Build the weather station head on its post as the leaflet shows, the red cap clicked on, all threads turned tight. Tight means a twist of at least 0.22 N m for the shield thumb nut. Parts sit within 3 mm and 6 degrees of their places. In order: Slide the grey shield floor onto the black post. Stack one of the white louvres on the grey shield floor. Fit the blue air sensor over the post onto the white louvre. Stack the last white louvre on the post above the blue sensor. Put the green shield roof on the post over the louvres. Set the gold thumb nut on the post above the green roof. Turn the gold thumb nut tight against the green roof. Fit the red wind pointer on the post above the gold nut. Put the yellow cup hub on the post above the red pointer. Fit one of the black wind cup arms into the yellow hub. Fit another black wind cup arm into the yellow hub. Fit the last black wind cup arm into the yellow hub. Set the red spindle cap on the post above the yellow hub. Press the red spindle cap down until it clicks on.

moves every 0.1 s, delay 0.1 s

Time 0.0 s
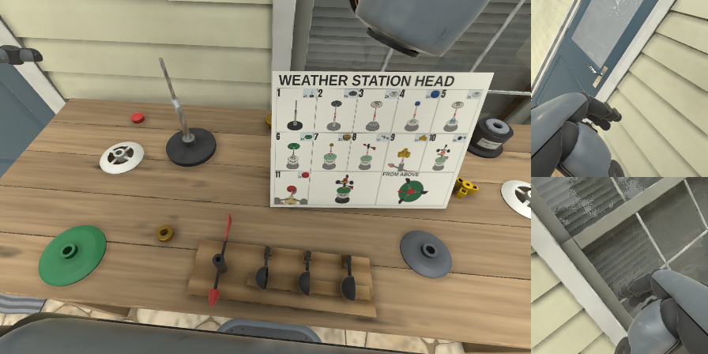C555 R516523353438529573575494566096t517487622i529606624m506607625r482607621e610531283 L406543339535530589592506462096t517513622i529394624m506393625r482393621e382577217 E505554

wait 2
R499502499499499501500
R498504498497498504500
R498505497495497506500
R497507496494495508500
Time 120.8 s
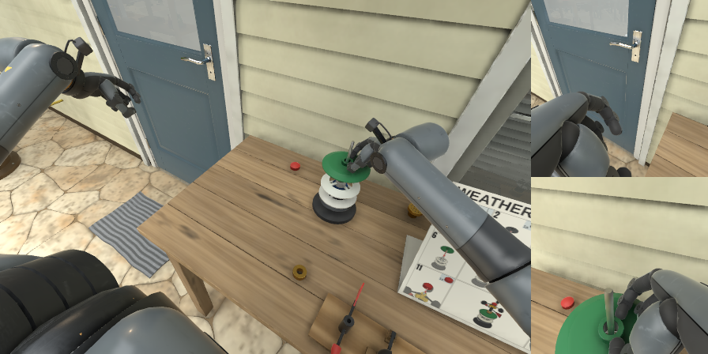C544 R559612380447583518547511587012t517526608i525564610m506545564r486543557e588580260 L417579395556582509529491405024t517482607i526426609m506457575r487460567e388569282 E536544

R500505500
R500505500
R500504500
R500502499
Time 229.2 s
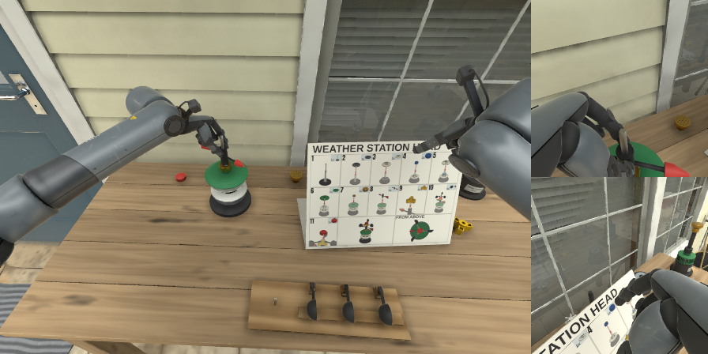C544 R592579359470582549591509541047t517504624i528592625m506544575r487540567e623576251 L469605388547587489490493401008t517470623i525436625m506455564r486457557e397574292 E505544

Rt500504500i499494500 Lt500506500i500495500m500500502r500501501
Rt500504500i500497501 Lt500506500i500495500m500501505r500501505
Rt500509499i499493500m500500498r500500498 Lm500500506r500503507
Rt500499500i500498500m500499500r500501500 Lm500500506r500502507
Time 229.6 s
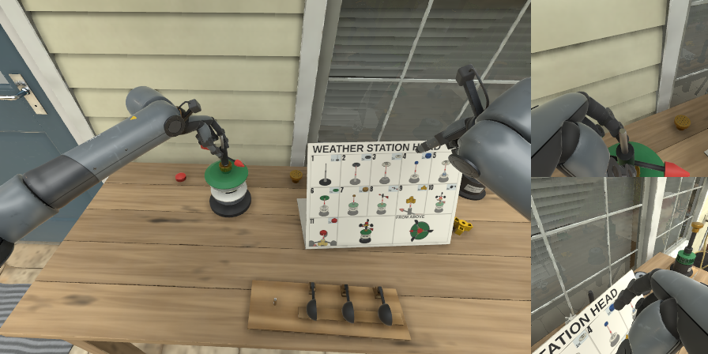C544 R592579359470582549591509541038t517510624i527585625m506544575r487540567e623576251 L469605388547587488490493401013t517474623i525433625m506455565r486457557e397574292 E505544

Rt500504500i499492499m500500499r500500499 Li500499500m500500506r500501505
Rt500496500i500501500m500500501r500500501 Lr500500503
Lm500501503r500500502
hold
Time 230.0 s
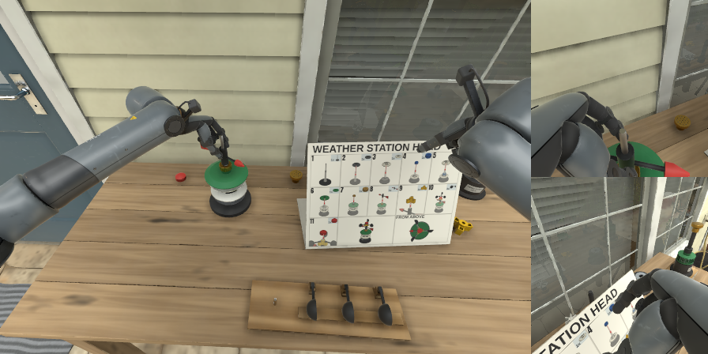C544 R592579359470582549591509541030t517514624i526579625m506544574r487540566e623576251 L469605388547587489490493401018t517477623i526430625m506456573r487460566e397574292 E505544

Rt500498500 Lm500500501
L500499500
R502501500 L499497500
R513510499500497500500 L496489500
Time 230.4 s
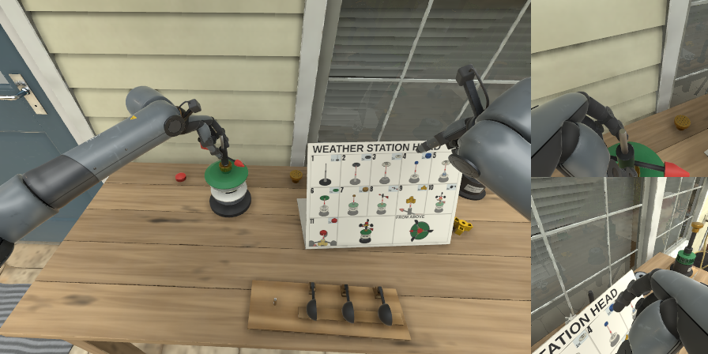C544 R592579359470582549591509541035t517511623i527582625m506544575r487540567e623576251 L469605388547587488490493401018t517477623i526430625m506456575r487460567e397574292 E505544

R525520497500494499500 L491482500
R536527495499492499500 L482479500
R543529494499491499500 L473480501500499500500
R545531495499490499500 L466484501500495500500
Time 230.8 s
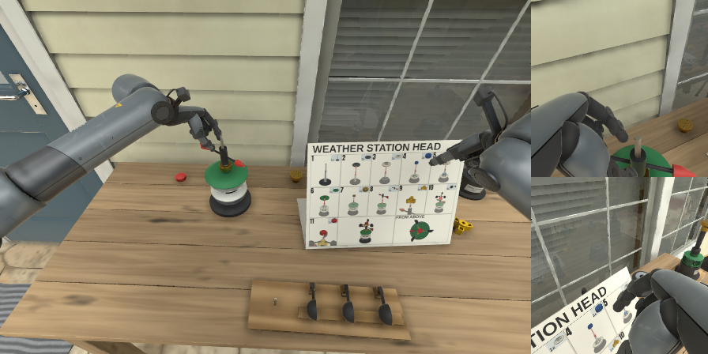C544 R604588358466583545587509549036t517511623i527582625m506544575r487540567e624578243 L463597389548587489490493401018t517477623i526430625m506456575r487460567e395571291 E505544

R544532495499490499500 L464490499500490499500
R543534495499492499500 L467499497500486499500e482492480
R542536496499493498500 L471504495500483499500
R541538497500494498500e499502492 L474509493500482499500
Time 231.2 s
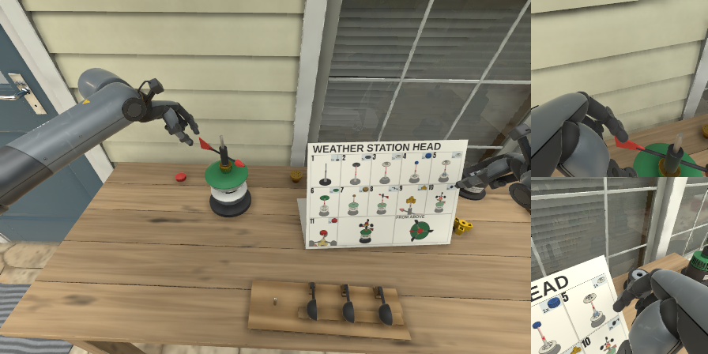C544 R623603355462584539579508560036t517511623i527582625m506544575r487540567e624580232 L449594388550587497506493400018t517477623i526430625m506456575r487460567e389567285 E505544

R540539497500496499500 L475512492500482498500
R538540497499497499500 L475513492500483498500
R537540498499498498500 L475513492500483499500
R535541500499498498500 L475513491500482499500
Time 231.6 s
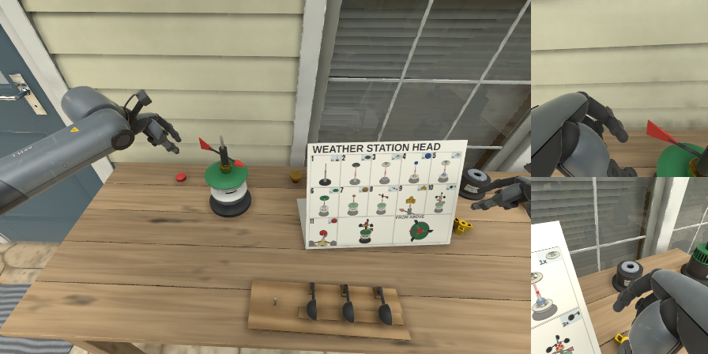C544 R641620354461585535575507565036t517511623i527582625m506544575r487540567e624581231 L438599385551585511532493406018t517477623i526430625m506456575r487460567e383567275 E505544

R533543501 L474513491501482499500
R526543500500499498500 L474512491501482499500
R518540500500498498500 L474513491500482498500
R510532500 L473514490500482498500
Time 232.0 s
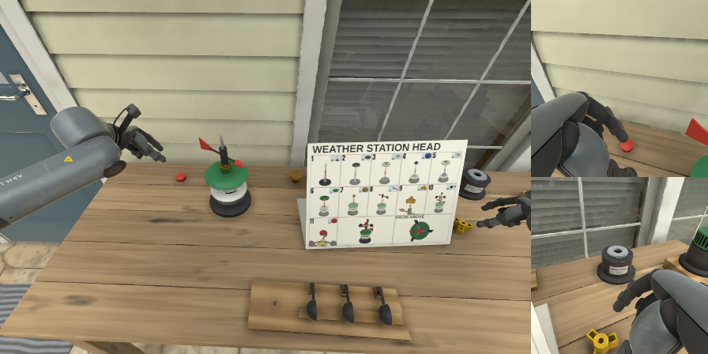C544 R653639354462586534573506568036t517511623i527582625m506544575r487540567e621586236 L426605382547584525557493418018t517477623i526430625m506456575r487460567e379567267 E505544

R504523501 L473516490501482499500
R501512500 L473516490501482499500
R500504500499500499500 L474517489501483499500
L475517489501483499500
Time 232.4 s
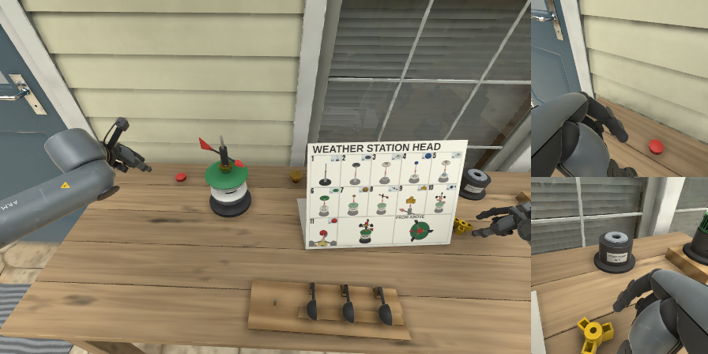C544 R655648354462586533573506568036t517511623i527582625m506544575r487540567e619590240 L416611378542583537574492433018t517477623i526430625m506456575r487460567e377569260 E505544

L475517489501482499500
L476515491501482499500
L478512492501484500500e500506494
L487507495501491500500
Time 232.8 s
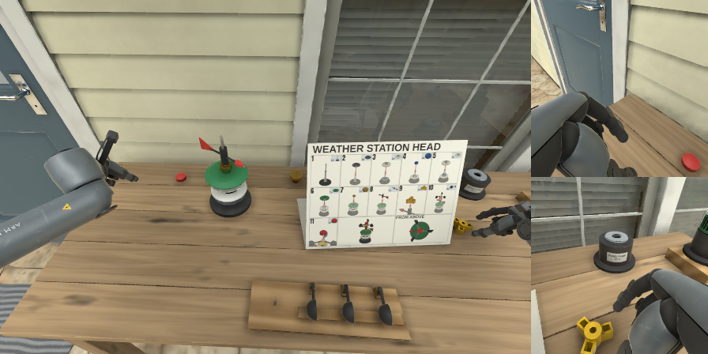C544 R655648354462587532573506568036t517511623i527582625m506544575r487540567e619590240 L404617374532582548589491455018t517477623i526430625m506456575r487460567e377573256 E505544

L496503498500497500500
hold
hold
R494505504t500502500i500498500
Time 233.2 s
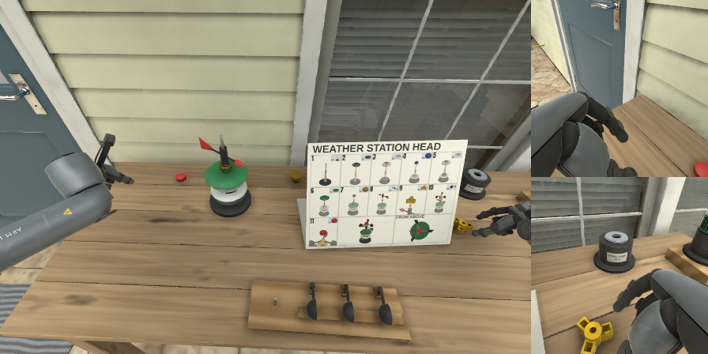C544 R655647354462587532573506568036t517511623i527582625m506544575r487540567e619590240 L401619373528581551592492463018t517477623i526430625m506456575r487460567e377573255 E505544

R488510508501500501500t500505500i500496500
R487514509t500502500i500498500
R490515507t500505500i500495500m500500499
R494514504t500499500i500501500m500500501
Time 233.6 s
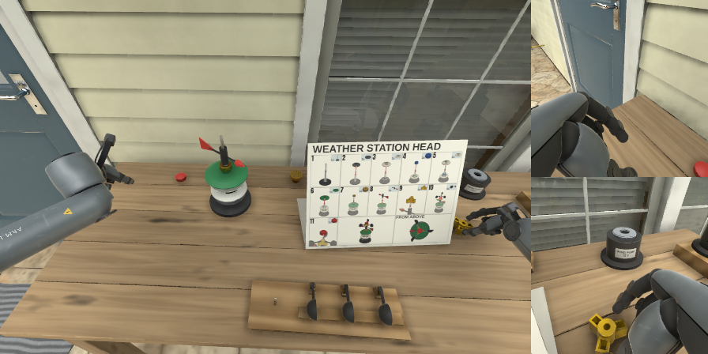C544 R651651357461586533573506568031t517514623i526579625m506544575r487540567e617592242 L401619373528582551592491463018t517477623i526430625m506456575r487460567e377573255 E505544

R497510502i500501500m500500501
R498505501m500500501
hold
R500500500
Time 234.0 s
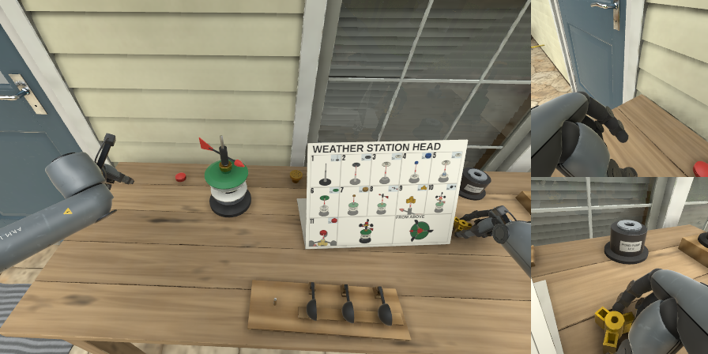C544 R649656358461586533573506568032t517513623i527580625m506544575r487540567e615594244 L401619373528582551592492463018t517477623i526430625m506456575r487460567e377573255 E505544

hold
Rt500503500i500497500
Rt500505500i500495500
Rt500505500
Rt500505500i500495500
Rt500504500i500495500
Ri500495500
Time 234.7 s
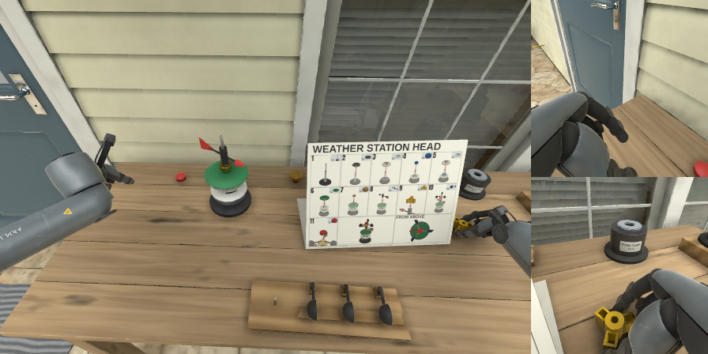C544 R649656358461586533573506568025t517518623i526575625m506544575r487540567e615594244 L401619373528582551592491463018t517477623i526430625m506456575r487460567e377573255 E505544

Rt500503500i500495500
Rt500501500i500498500m500500499
Rt501507499i500494499m500500498r500500499
Rt501512498i499490497m500500497r500500497
Rt501513498i499488497m500500497
Rt501514498i499487497m500500497r500500497
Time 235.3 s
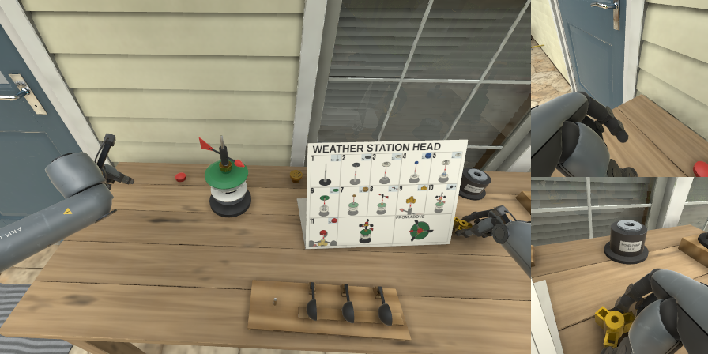C544 R649656358461586533573506568020t517520623i526570625m506544574r487540566e615594244 L401619373528582551592491463018t517477623i526430625m506456575r487460567e377573255 E505544

Rm500500497r500500497
Rm500500497
Rm500500497r500500497
hold
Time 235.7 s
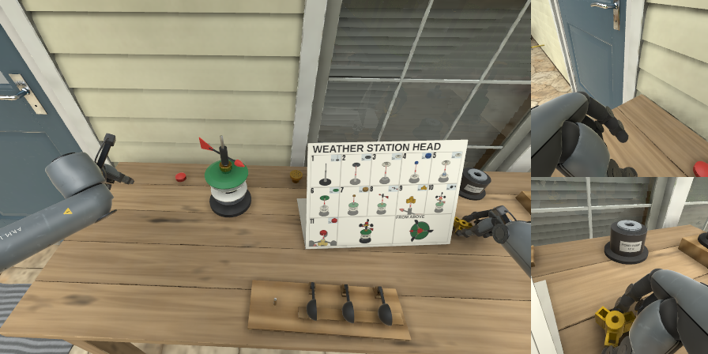C544 R649656358461586533573506568019t516521624i526570625m506544569r487540561e615594244 L401619373528582551592491463018t517477623i526430625m506456575r487460567e377573255 E505544

R500497500m500500497r500500497
R500493500
R500489500
R500486500t503513497m500500497r500501498
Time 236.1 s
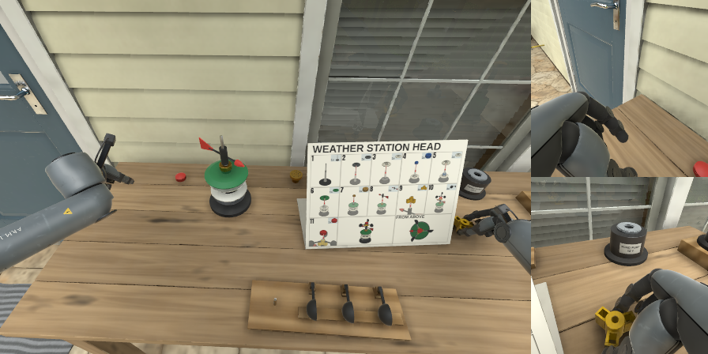C544 R649654358462586533573506568019t515521624i526570625m506544567r487540559e616594243 L401619373528582551592491463018t517477623i526430625m506456575r487460567e377573255 E505544

R500477498500499500500e508489492
R499467495e512484487
R495458489500497500500i499486497m500501499r500502499
R489453484500496500500
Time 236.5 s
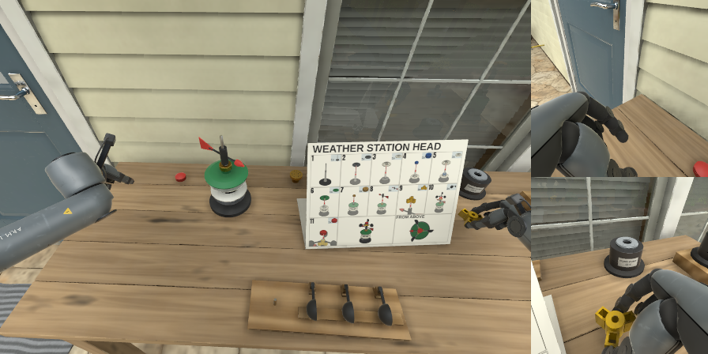C544 R649642356461586533572506569019t516522623i526570625m506544564r487541557e619589240 L401619373528582551592491463018t517477623i526430625m506456575r487460567e377573255 E505544

R482451483500495500500
R474453484500496501500
R467457488500497501500
R461462491500498501500
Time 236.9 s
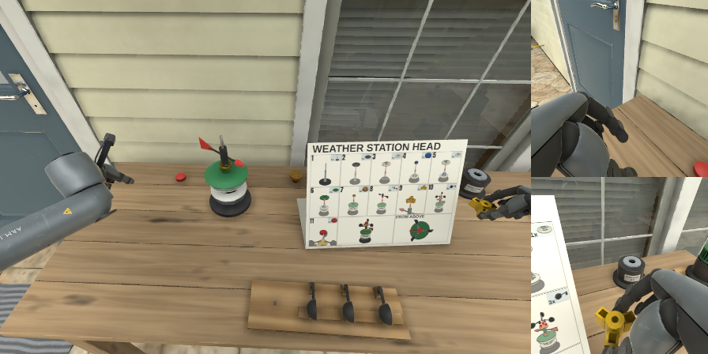C544 R640621350460586531568505573019t516521623i526570625m506545563r486543556e624580229 L401619373528581551592492463018t517477623i526430625m506456575r487460567e377573255 E505544

R456466495
R452470499
R450474502e502494504
R448478505500501500500
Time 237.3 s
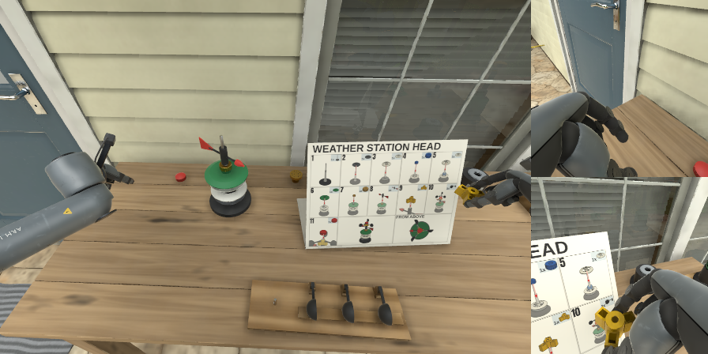C544 R621607348459586531567506574019t516521623i526570625m506545563r486543556e625576224 L401619373528582551592492463018t517477623i526430625m506456575r487460567e377573255 E505544

R447482506500502500500
R447484507500502501500
R447485509500502501500t504513498
R446486509
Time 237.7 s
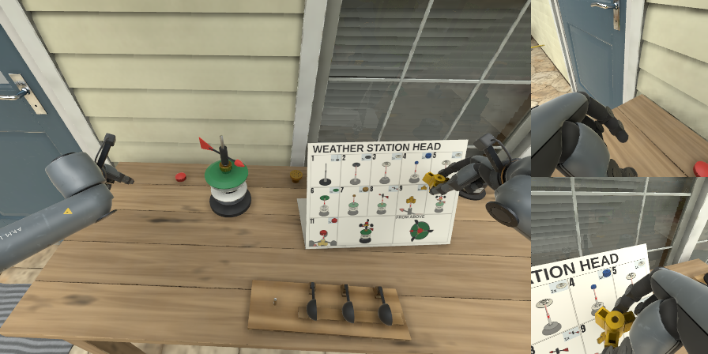C544 R598600351460586532570506572019t516521623i526570625m506545563r486543556e626576230 L401619373528582551592492463018t517477623i526430625m506456575r487460567e377573255 E505544

R446487510500501500500e496502536
R446488510500501500500
R446489510500501500500
R445489510500501501500
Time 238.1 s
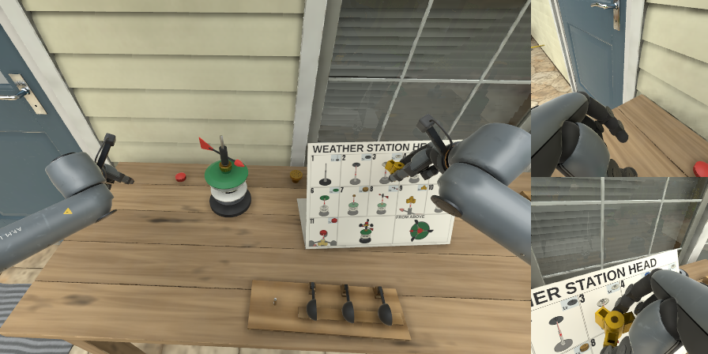C544 R574594355461586533571506570020t517521624i526570625m506545563r486543556e624578245 L401619373528582551592492463018t517477623i526430625m506456575r487460567e377573255 E505544

R446489511
R446489511e475504548
R447489511500500500500e472501547
R447489512e467500546
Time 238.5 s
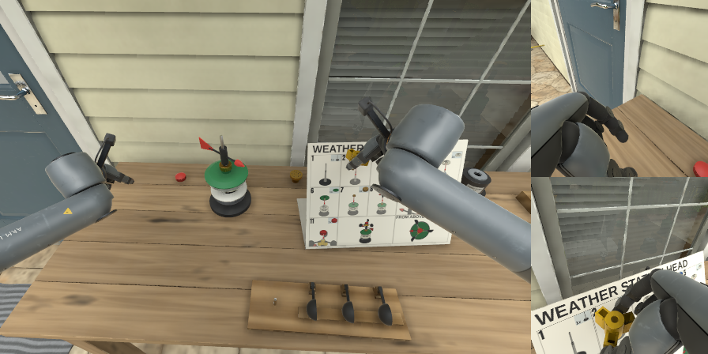C544 R550589360461586533572506569020t517521624i526570625m506545563r486543556e615582266 L401619373528582551592492463018t517477623i526430625m506456575r487460567e377573255 E505544

R447489512e464499543
R446489512e462496540
R447489512e460493537
R447488513e458491534
